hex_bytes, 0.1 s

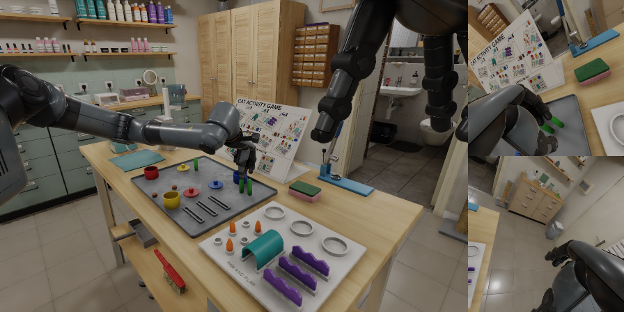R 132 55 202, 0 100 -1, 99 0 12, 96, tips 17 -13 122, 29 106 123, 6 107 125, -18 107 121. L 32 344 711, 1 100 0, -43 0 -90, 27, tips 16 -25 123, 25 -68 125, 6 -69 125, -13 -40 67. Camera 1319, -1 38 93, 100 1 0

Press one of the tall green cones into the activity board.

8008008008008008000008008008008008008008008008008008008007E676183F7FF8077A5B84800800800800800800800800800800800800
